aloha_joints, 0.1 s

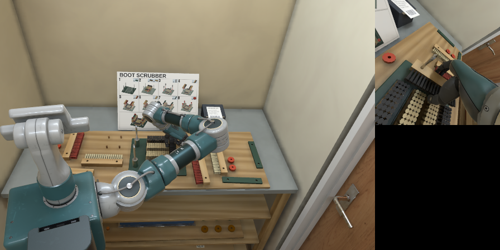R joints 114 72 -127 105 69 -103 136, 433 -454 87, -3 1 -100, -29 -96 0, 65, tips 15 6 124, 24 86 125, 6 86 125, -10 42 56, -22 41 51. Torso joints 679. Base. Camera -437 -106 996, 70 -32 -64, -36 -93 7
[1.991, 1.259, -2.215, 1.829, 1.211, -1.804, 2.381, 0.67, 0.015, 0.006, 0.124, 0.024, 0.086, 0.125, 0.006, 0.086, 0.125, -0.010, 0.042, 0.056, -0.022, 0.041, 0.051, 0.679, 0.000, 0.000, 0.000]

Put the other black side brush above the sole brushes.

[2.017, 1.268, -2.197, 1.834, 1.217, -1.839, 2.360, 0.68, 0.015, 0.006, 0.124, 0.024, 0.087, 0.125, 0.006, 0.087, 0.125, -0.010, 0.041, 0.060, -0.021, 0.039, 0.056, 0.679, 0.000, 0.000, 0.000]
